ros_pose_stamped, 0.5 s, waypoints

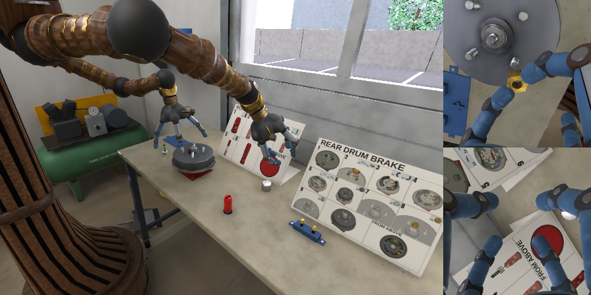R 663 -728 221, 42 -35 -84, 1 93 -38, 68, tips 0 -44 179, 44 0 178, 0 44 179, -43 0 178. L 499 -286 175, 10 -11 -99, -52 -86 4, 18, tips 0 20 162, 116 0 177, 0 -18 161, -116 0 177. Base. Camera -39 -1125 653, 61 64 -47, 72 -69 0
right_pose: {position: {x: 0.6634, y: -0.7277, z: 0.2210}, orientation: {x: -0.035, y: 0.959, z: -0.188, w: 0.211}}
right_gripper: {position: 0.0680}
right_thumb: {thumb_x: 0.0000, thumb_y: -0.0439, thumb_z: 0.1786}
right_index: {index_x: 0.0439, index_y: 0.0001, index_z: 0.1785}
right_middle: {middle_x: 0.0000, middle_y: 0.0437, middle_z: 0.1790}
right_ring: {ring_x: -0.0432, ring_y: 0.0003, ring_z: 0.1785}
left_pose: {position: {x: 0.4992, y: -0.2864, z: 0.1753}, orientation: {x: 0.961, y: -0.266, z: 0.063, w: 0.038}}
left_gripper: {position: 0.0185}
left_thumb: {thumb_x: 0.0000, thumb_y: 0.0196, thumb_z: 0.1615}
left_index: {index_x: 0.1165, index_y: -0.0001, index_z: 0.1771}
left_middle: {middle_x: 0.0001, middle_y: -0.0185, middle_z: 0.1612}
left_ring: {ring_x: -0.1159, ring_y: 0.0000, ring_z: 0.1769}
base: {forward: 0.0000, left: 0.0000, turn_left: 0.000}

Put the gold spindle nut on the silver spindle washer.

right_pose: {position: {x: 0.6634, y: -0.7275, z: 0.2212}, orientation: {x: -0.035, y: 0.959, z: -0.188, w: 0.211}}
right_gripper: {position: 0.0681}
right_thumb: {thumb_x: 0.0000, thumb_y: -0.0433, thumb_z: 0.1786}
right_index: {index_x: 0.0440, index_y: 0.0001, index_z: 0.1784}
right_middle: {middle_x: 0.0000, middle_y: 0.0438, middle_z: 0.1789}
right_ring: {ring_x: -0.0434, ring_y: 0.0003, ring_z: 0.1784}
left_pose: {position: {x: 0.5439, y: -0.3201, z: 0.1610}, orientation: {x: 0.986, y: -0.164, z: 0.001, w: 0.000}}
left_gripper: {position: 0.0038}
left_thumb: {thumb_x: 0.0000, thumb_y: 0.0126, thumb_z: 0.1572}
left_index: {index_x: 0.1162, index_y: -0.0001, index_z: 0.1772}
left_middle: {middle_x: 0.0001, middle_y: -0.0072, middle_z: 0.1531}
left_ring: {ring_x: -0.1165, ring_y: 0.0000, ring_z: 0.1761}
base: {forward: -0.0001, left: 0.0000, turn_left: 0.000}
